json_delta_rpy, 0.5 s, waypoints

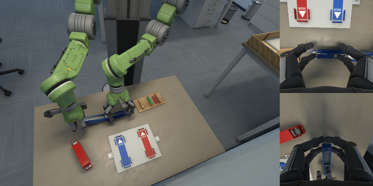R 489 -264 48, 0 2 -100, -97 -24 0, 0, tips 18 -11 141, 18 5 139, -18 20 146, -18 -19 146. L 465 -86 43, 27 5 -96, 21 -98 1, 66, tips 18 41 142, 18 -41 142, -18 -42 143, -18 42 143. Base. Camera 782 -106 669, -56 17 -81, 15 98 11

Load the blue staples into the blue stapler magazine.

{"right": {"position": {"x": 0.4, "y": 0.0, "z": -0.1}, "thumb": {"thumb_x": 0.0, "thumb_y": 16.5, "thumb_z": -9.9}, "index": {"index_x": 0.0, "index_y": -22.2, "index_z": -14.4}, "middle": {"middle_x": 0.0, "middle_y": -40.5, "middle_z": -24.4}, "ring": {"ring_x": 0.0, "ring_y": 40.5, "ring_z": -24.4}}, "left": {"position": {"x": -0.1, "y": 1.6, "z": -4.1}, "rotation": {"roll": 0.4, "pitch": 0.0, "yaw": 0.2}, "thumb": {"thumb_x": 0.0, "thumb_y": -0.7, "thumb_z": 0.1}, "index": {"index_x": 0.0, "index_y": 0.3, "index_z": 0.1}, "middle": {"middle_x": 0.0, "middle_y": -3.5, "middle_z": 0.0}, "ring": {"ring_x": 0.0, "ring_y": 3.0, "ring_z": 0.0}}, "base": {"forward": 0.1, "left": 0.1, "turn_left": 0.0}}
